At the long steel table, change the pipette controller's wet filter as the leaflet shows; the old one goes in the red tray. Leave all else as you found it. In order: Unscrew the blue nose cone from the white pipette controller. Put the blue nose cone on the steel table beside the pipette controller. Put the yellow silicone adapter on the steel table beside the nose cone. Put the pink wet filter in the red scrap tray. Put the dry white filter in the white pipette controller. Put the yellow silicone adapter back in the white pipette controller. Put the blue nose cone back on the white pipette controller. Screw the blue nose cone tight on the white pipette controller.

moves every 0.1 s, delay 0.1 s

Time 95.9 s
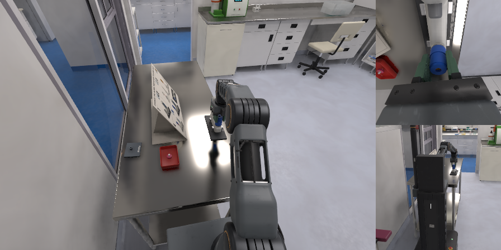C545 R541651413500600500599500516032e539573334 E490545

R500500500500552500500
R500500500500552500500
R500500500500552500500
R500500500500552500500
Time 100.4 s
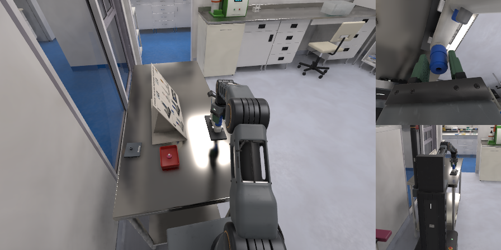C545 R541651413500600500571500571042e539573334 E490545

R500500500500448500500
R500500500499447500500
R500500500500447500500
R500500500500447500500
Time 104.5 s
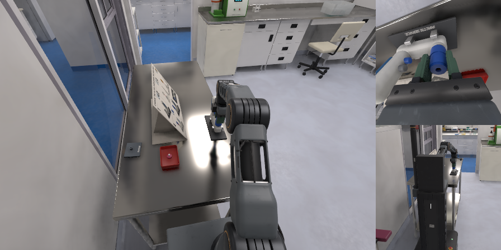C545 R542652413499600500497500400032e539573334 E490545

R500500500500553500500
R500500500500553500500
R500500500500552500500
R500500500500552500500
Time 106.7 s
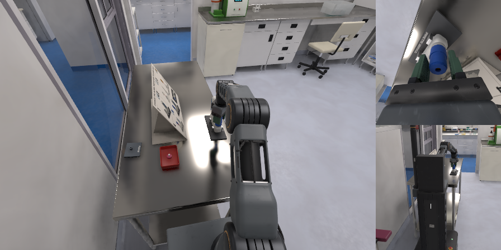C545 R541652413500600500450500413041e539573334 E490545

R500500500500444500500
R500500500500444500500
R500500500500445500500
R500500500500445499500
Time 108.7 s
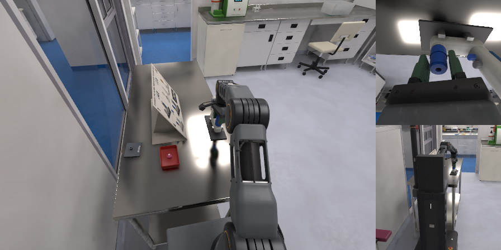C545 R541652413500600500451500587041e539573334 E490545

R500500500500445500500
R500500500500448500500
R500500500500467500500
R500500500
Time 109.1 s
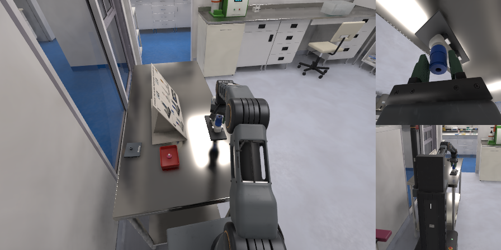C545 R541652413500600500404500529041e538573334 E490545

hold
R500500500500500500500
R500500500
R500500500500500500493
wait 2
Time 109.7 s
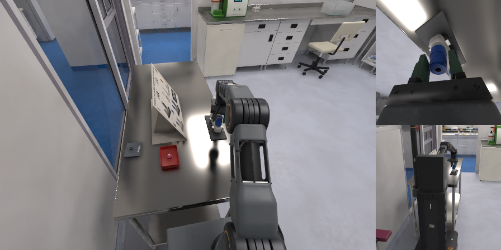C545 R541652413500600500403500525041e538573334 E490545

hold
R500500500500500500493
hold
hold
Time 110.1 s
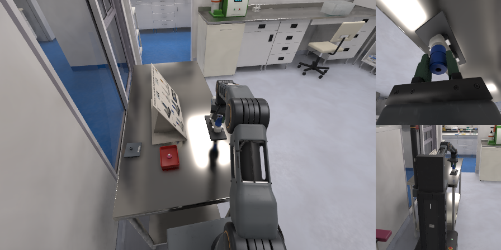C545 R541652413500600500403500525032e538573334 E490545

hold
R500500500500504500493
R500500500500522500504
R500500500500541500500
R500500500500550500500
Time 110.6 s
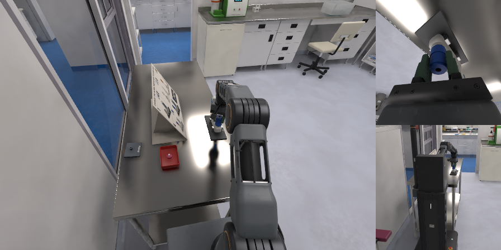C545 R541652413500600500407500538032e538573334 E490545

R500500500500551500500
R500500500500551500500
R500500500500552500500
R500500500500552500500
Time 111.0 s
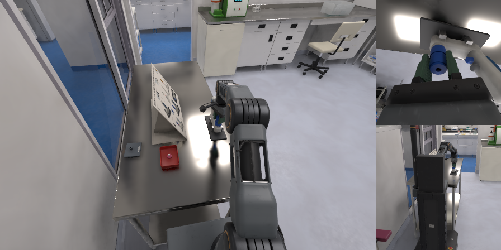C545 R541652413500600500459500591032e539573334 E490545

R500500500500552500500
R500500501500551500500
R500500501500551500500
R500500500501552500500
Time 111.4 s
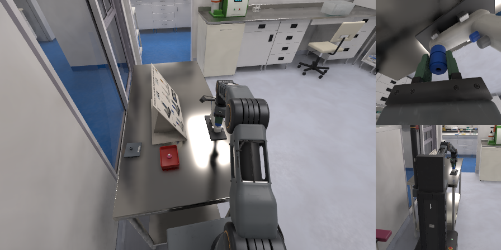C545 R541652413500600499534501594032e539574334 E490545

R500500500501552500500
R500500501500551500500
R500500501500552500500
R500500500500552499500
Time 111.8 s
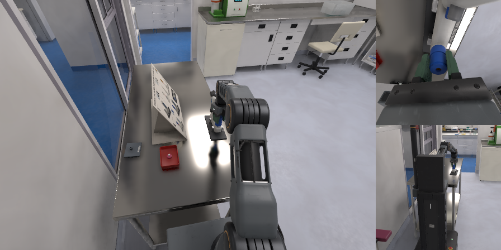C545 R541652413499600500590501544032e539574334 E490545

R500500500500552499500
R501500500500552500500
R501500500500551499500
R501500500500551499500
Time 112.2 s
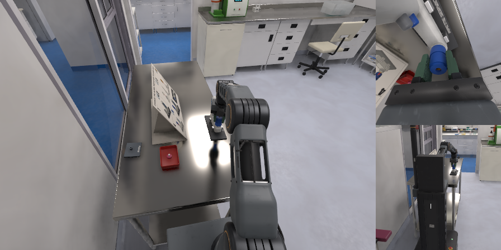C545 R541652413499600500595501468032e539574334 E490545

R500500500500552500500
R500500500500552500500
R500500500500551499500
R500500500500552500500
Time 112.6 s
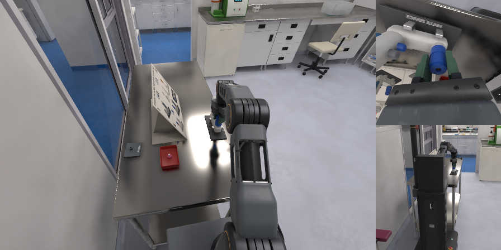C545 R541652413499600500546500411032e539574334 E490545

R500500500500550500500
R500500500500542500500
R500500500500533500500
R500500500500529500500
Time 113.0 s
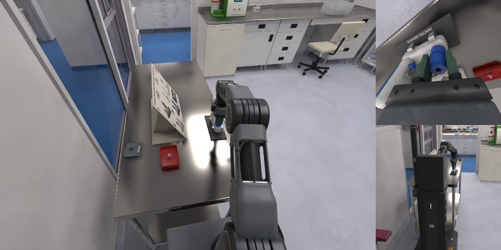C545 R541652413500600500477500403032e539573334 E490545

R500500500500529500500
R500500500500529500500
R500500500500529500500
R500500500500530500504
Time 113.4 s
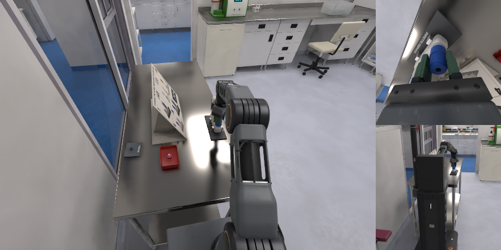C545 R541652413500600500439500421033e539573334 E490545

R501500500501528499500
R501500500500517500500
R500500501500506500504
hold
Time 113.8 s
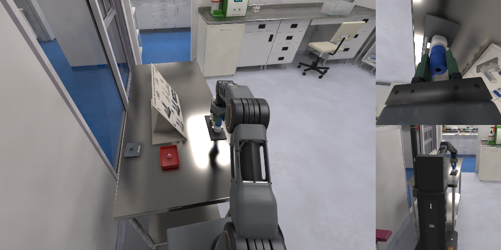C545 R541652413500600500415500447032e539573334 E490545

hold
hold
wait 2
R500500501500506500492
R500500501500512500500
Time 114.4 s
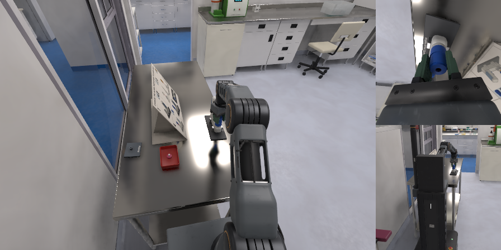C545 R541652413500600500414500449031e539573334 E490545

R501500500501514500500
R501500500501515500500
R501500500500511500500
hold
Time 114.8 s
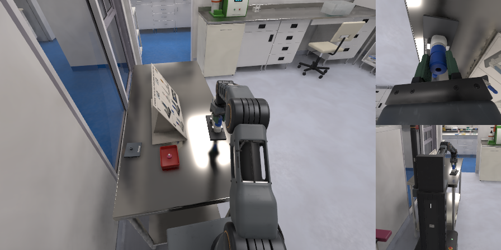C545 R541652413500600500407500463032e539573334 E490545

hold
R501500500500503500517
hold
hold
hold
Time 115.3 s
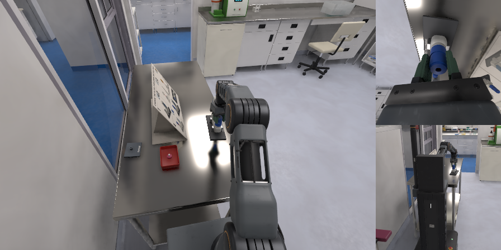C545 R541652413500600500406500465037e539573334 E490545

hold
hold
R500498500
R500488500
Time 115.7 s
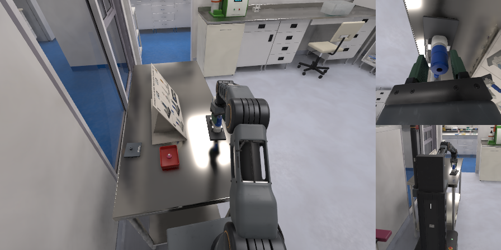C545 R541652413500600500406500467048e539573334 E490545

R500477500
R500468500
R500463500
R500461500
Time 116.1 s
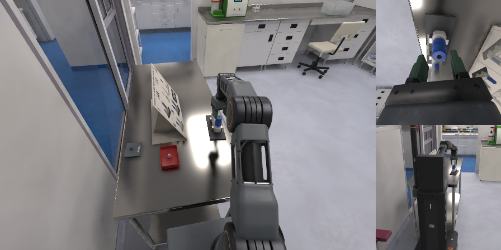C545 R541642413500600500406500467048e539570332 E490545

R500462500
R500469500
R500477500
R500488500
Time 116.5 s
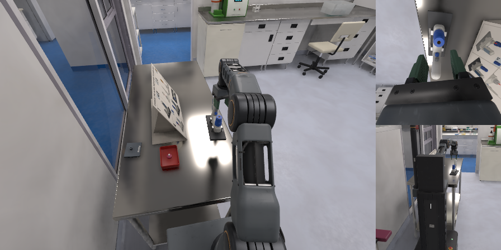C545 R541627413500600500406500467048e538567330 E490545

hold
hold
hold
hold
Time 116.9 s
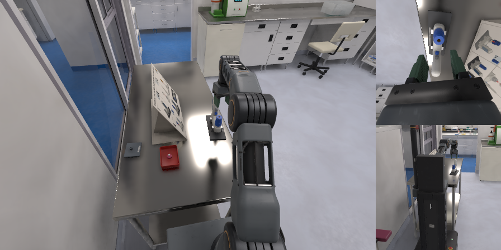C545 R541625413500600500406500467048e538567329 E490545

hold
hold
hold
hold
